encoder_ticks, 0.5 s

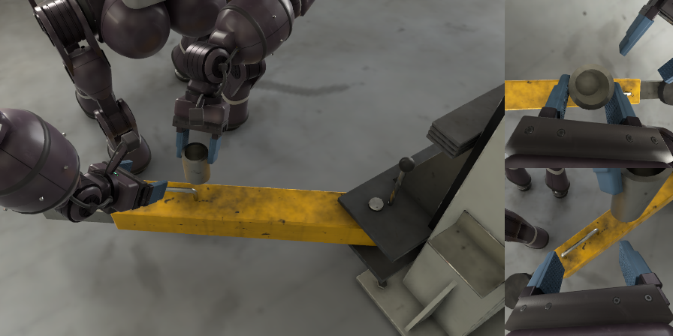R joints 105 54 -138 85 30 33 -1, 494 -221 376, -31 71 -64, 91 41 1, 80. L joints 59 21 -60 93 -4 -54 35, 514 -107 406, 39 -42 -82, -72 -69 1, 51. Torso joints 9. Camera 1057 -326 1109, -51 33 -79, 54 84 0
3242,2668,475,3009,2395,2425,2042,80,2721,2284,1364,3111,2000,1429,2441,51,9

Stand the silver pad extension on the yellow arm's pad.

3253,2665,473,2982,2281,2503,2113,80,2750,2263,1257,3095,2024,1460,2395,41,9
